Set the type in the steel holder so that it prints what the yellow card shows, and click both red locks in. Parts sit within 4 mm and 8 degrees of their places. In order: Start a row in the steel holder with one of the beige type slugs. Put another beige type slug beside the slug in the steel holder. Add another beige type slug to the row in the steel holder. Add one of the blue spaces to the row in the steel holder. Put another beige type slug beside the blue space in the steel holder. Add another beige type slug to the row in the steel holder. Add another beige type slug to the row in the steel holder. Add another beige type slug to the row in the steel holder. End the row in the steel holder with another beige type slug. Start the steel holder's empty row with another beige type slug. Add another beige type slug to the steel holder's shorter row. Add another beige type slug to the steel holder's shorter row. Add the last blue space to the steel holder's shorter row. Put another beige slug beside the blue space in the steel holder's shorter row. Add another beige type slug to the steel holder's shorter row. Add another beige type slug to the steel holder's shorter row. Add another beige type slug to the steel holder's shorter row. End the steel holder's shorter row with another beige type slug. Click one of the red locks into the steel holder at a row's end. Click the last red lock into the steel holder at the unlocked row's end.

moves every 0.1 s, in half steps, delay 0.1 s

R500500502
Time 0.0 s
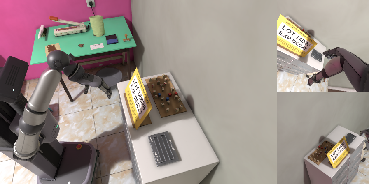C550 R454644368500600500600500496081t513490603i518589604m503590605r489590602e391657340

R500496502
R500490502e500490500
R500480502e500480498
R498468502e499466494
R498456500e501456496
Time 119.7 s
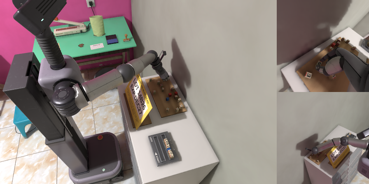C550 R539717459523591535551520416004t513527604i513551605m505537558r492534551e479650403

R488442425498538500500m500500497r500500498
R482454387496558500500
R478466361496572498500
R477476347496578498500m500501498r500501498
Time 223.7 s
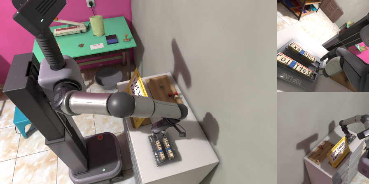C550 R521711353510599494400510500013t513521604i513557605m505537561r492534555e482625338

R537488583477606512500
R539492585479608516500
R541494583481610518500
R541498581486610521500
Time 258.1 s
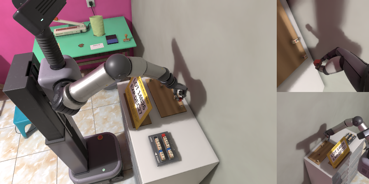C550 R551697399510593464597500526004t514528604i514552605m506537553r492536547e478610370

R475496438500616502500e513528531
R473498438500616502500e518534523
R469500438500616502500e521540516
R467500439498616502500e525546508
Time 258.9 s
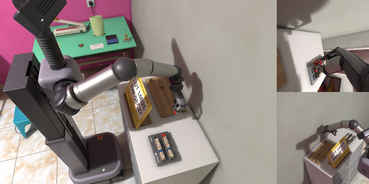C550 R542697379468593481551500414004t514528604i514552605m506537553r492536547e483621376

R453508442500614502500e523538460
R451508442500614502500e520530448
R447510442498614502500e513520439
R443514443498614502500e506508427
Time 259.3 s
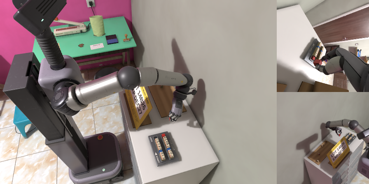C550 R535698370463593505489501401004t514528604i514552605m506537553r492536547e487627370

R439518445498614502500e499498420
R438520449500610500500e490486410
R440522457500600500500e485482413
R445524465500588500500
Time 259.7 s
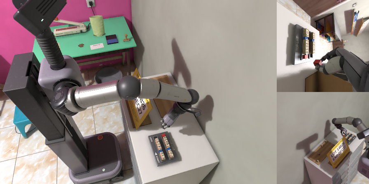C550 R526701361473593526432500427004t514528604i514552605m506537553r492536547e487627357

R454526474500572502500
R462526481500556502500t500509498i501490497
R473526486500538502500
R481522492500524500500
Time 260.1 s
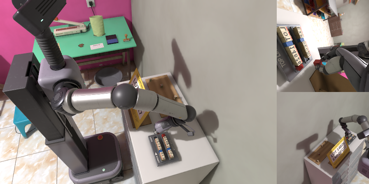C550 R519705356486593535407500463004t514528604i513552605m506537553r492536547e484624346

R488518495500514500500e500500498
R492514499e503500508
R496508500
hold
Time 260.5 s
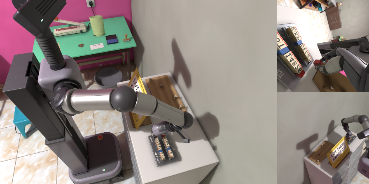C550 R517709355490592537403500474004t514528605i513552605m506537553r492536547e484624344

R498502502
hold
hold
hold
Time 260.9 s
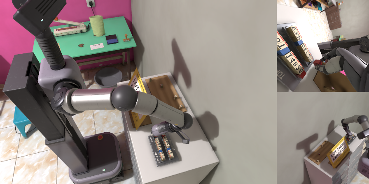C550 R516710355490592537403500474004t514528605i513552605m506537553r492536547e484624345

R498504500496498498500
R498512500494496497500
R498518500
R498520502
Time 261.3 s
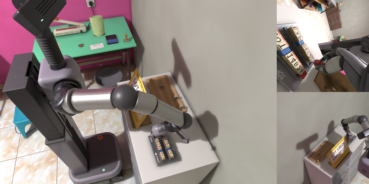C550 R516711355490593535404500473004t514528605i513552605m506537553r492536547e484624345

R500520500
R500518498
R500514498
R498508498
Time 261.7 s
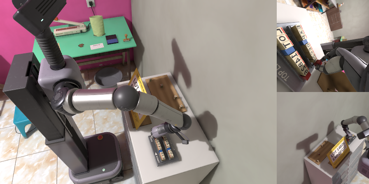C550 R517714354491594534404500472004t514528605i513552605m506537553r492536547e485626346

R498506498
R498508498t499509497
R498510498
R498510500
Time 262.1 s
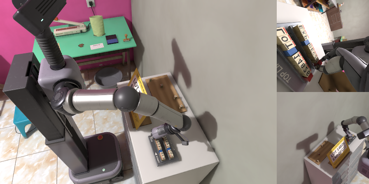C550 R517716354491594534404500472004t513528605i513552605m506537553r492536547e486627346

R498508502
R498508502
R498508502
R498508502t502511497i501493498
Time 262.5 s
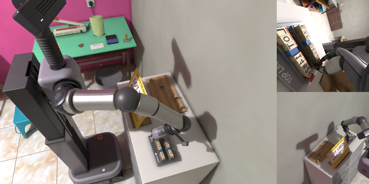C550 R517717354491594534404501472005t512527605i513550605m506537553r492536547e486628346

hold
hold
hold
Rt503514495i502487495
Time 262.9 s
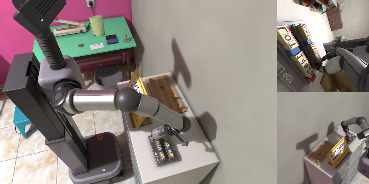C550 R517718354491594534404500472004t512528605i513551605m506537553r492536547e486629347

R498500502t505527488i505475488m500500502r500500501
R498504502t507539476i508464476m500500501
R496508502t507540474i509463474
R498510500m500500499
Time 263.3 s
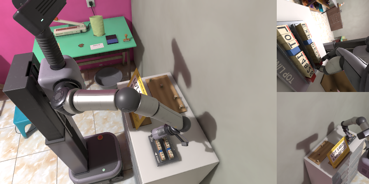C550 R517718354491594534404500472002t512529604i513551605m506537554r492536548e486629347

R496514500i509462474r500500499
R496516500
R496518500t508539475
R498520500
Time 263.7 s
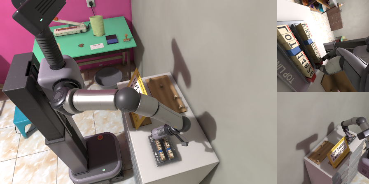C550 R517718354491594534404501473002t512530604i513551605m506537553r492536547e487630347

hold
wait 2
R498512500
R498506500
R496500500
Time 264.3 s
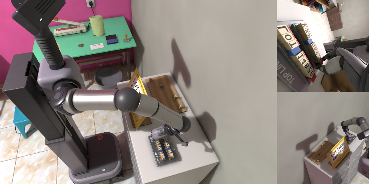C550 R517718354491594534404500473002t512530604i513551605m506537553r492536547e487630347

R496496500
R496494500
R496492500
hold
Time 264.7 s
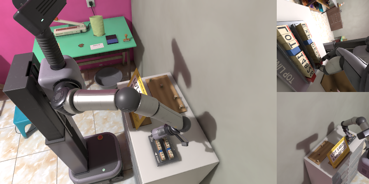C550 R517718354491594534404500473002t512530604i513551605m506537553r492536547e486629347

hold
hold
hold
R496500500
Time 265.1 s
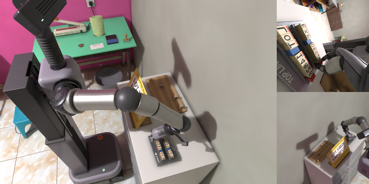C550 R517718354491594534404501472002t512530604i513551605m506537553r492536547e486628347

R496502500
R496506500
R496510500t507540474i509462474
R496512500
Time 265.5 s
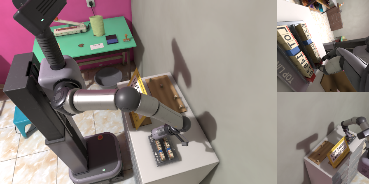C550 R517718354491594534404501472002t512530604i513551605m506537553r492536547e486629347

R496514500
R496520500
R496526500
R498528500
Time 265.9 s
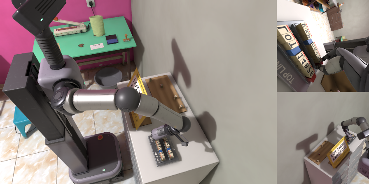C550 R517718354491594534404501473002t512530604i513551605m506537553r492536547e487630347

hold
R498528500
R498526500
R498516500
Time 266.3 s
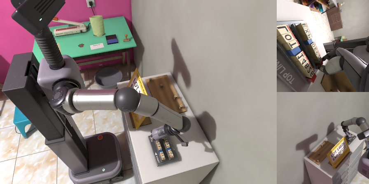C550 R517719354491594534404500473002t512530604i513551605m506537553r492536547e487630347

R498506500
R498500500
R496496500
R496494500
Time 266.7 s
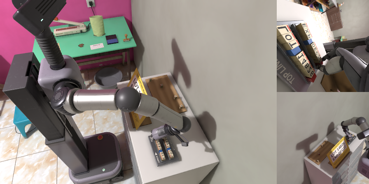C550 R517718354491594534404500473002t512530604i513551605m506537553r492536547e487630347

R496492500
Re497498492
hold
hold
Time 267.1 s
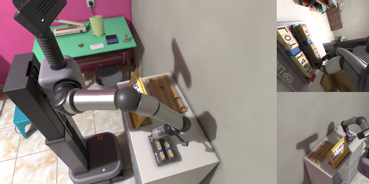C550 R517718354491594534404500473002t512530604i513551605m506537553r492536547e486629347

hold
hold
R496500502
R496504502
R496508502
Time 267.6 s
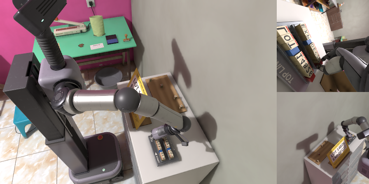C550 R517718354491594534404501473002t512530604i513551605m506537553r492536547e486629346

R496510500
R496512500
R496514500
R496524500
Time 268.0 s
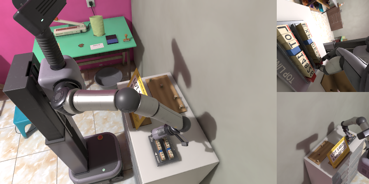C550 R517718354491594534404501473002t512530604i513551605m506537553r492536547e486630346

R496532500
R498536500
hold
hold
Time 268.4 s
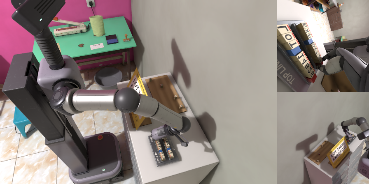C550 R517719354491594534404501473002t511530604i513551605m506537553r492536547e487631347

R498530500
R498518500
R498504500
R498496500
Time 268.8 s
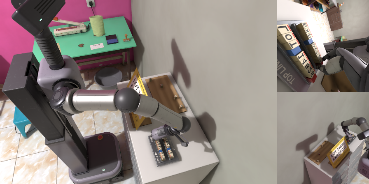C550 R517719354491594534404500473002t511530604i513551605m506537553r492536547e487631347

R498492500
R496492500
R496490500
hold
